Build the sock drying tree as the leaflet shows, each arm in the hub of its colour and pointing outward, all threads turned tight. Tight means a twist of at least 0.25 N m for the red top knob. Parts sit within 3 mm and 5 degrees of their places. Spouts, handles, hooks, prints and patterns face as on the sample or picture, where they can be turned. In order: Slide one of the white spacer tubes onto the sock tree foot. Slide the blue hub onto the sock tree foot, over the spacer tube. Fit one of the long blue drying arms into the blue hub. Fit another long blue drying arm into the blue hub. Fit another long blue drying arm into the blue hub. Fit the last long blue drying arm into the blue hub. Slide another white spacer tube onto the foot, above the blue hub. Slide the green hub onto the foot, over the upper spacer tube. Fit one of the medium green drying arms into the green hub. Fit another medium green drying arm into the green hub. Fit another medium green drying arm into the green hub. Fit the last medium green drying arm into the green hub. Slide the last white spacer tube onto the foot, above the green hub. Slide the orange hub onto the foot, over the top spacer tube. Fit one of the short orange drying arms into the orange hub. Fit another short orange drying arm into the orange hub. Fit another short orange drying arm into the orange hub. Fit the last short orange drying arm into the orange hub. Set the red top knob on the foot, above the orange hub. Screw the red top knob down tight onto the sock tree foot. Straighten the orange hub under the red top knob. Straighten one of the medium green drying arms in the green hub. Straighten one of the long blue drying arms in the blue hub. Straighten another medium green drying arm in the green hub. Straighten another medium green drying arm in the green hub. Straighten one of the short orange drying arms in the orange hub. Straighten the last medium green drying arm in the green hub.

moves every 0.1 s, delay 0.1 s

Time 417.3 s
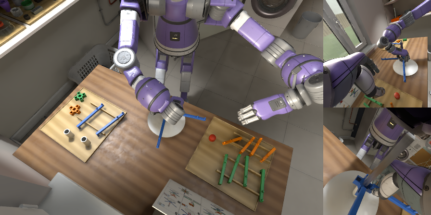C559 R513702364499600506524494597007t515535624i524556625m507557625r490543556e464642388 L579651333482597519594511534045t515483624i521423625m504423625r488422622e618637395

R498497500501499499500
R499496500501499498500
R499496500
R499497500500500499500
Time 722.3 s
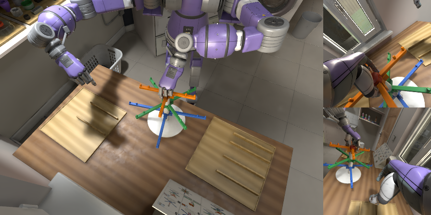C559 R425652374525596508563490423029t515516625i515577625m506543574r490540566e411623456 L504665366499600499548501588024t504481623i518427626m506456568r490459560e592606385

Lt511495501i497503499
Lt511496501m500500502r500501501
L501501499501498500500t511497501i497502499m500500503r500501502
Lt511498501m500500503r500501503
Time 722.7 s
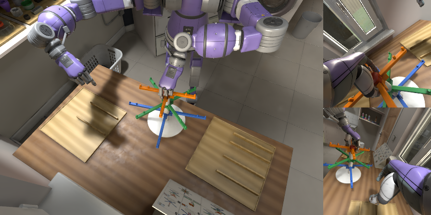C559 R425652374525596508563490423029t515516625i515577625m506543574r490540566e411623456 L504665366500600499545501589025t504481623i518426626m506456566r490458559e591606385

Lm500500503r500501503
L501501499500500500500t511496501i497503500
L501501499500509500500t511494500i497505499m500500501
L501501500500520500500m500500498r500499499e514500502
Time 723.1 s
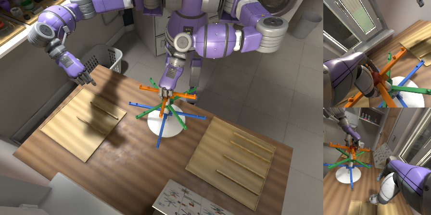C559 R425652374525596508563490423029t515516625i515577625m506543574r490540566e411623456 L504665366500600500546500589025t504481623i518426625m506456570r490460562e592606385

L501501500500527500500t510495500i498504499r500499498
L500500499500527500500
L499500499500518500500t505498500i500502500m500500501r500500501
L499499500t503500500i500499500m500500504r500501504
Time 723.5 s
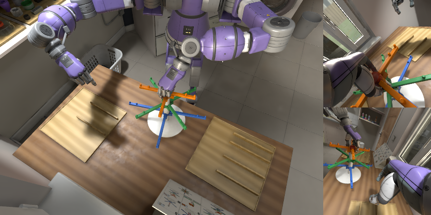C559 R425652374525596508563490423029t515516625i515577625m506543574r490540566e411623456 L505665366500600500572500569024t513480624i515427625m506456568r490459561e598607386

L499496500500501500500t502502500i500496500m500500506r500501505
L499492500
L499484500t502502500i500497500r500500502
L501478500t501501501
